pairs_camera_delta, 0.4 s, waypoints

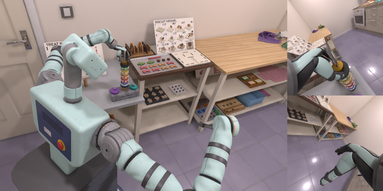R 327 190 851, -8 75 65, 62 -47 62, 81, tips 13 -10 103, 18 89 104, 3 90 105. L -127 -223 1232, 11 92 38, -89 27 -38, 23, tips 13 -15 104, 13 -64 105, 6 -37 53. Base. Camera 942, 8 -75 -65

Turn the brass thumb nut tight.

R: position x=+0 y=+0 z=+0 rotation rx=+0.0 ry=+0.0 rz=+0.0 thumb thumb_x=+0 thumb_y=+0 thumb_z=+0 index index_x=+0 index_y=+0 index_z=+0 | L: position x=+0 y=+1 z=-1 rotation rx=+3.0 ry=-30.5 rz=-26.8 grip=+5 thumb thumb_x=+0 thumb_y=+3 thumb_z=+0 index index_x=+0 index_y=-3 index_z=+0 middle middle_x=+0 middle_y=+0 middle_z=+7 | base forward=+0 left=+0 turn_left=+0.0
